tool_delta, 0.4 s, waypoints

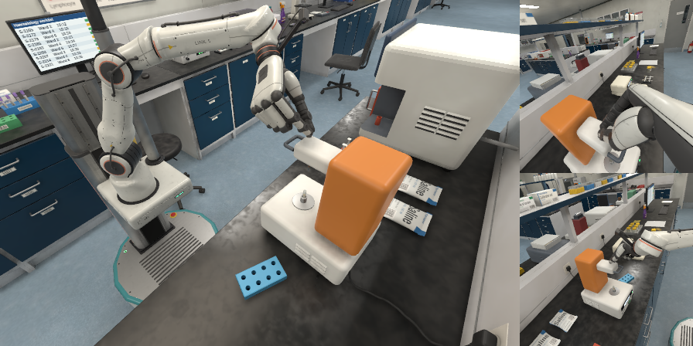R 107 323 498, 61 72 -32, -47 1 -88, 0, tips 21 56 176, 24 74 178, 9 62 97, -14 58 87, -30 57 78. Camera 703, -2 68 73, 100 2 0

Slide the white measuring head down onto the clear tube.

R491500512500501500500t500504499i500497499m500500501r500500499l501500500
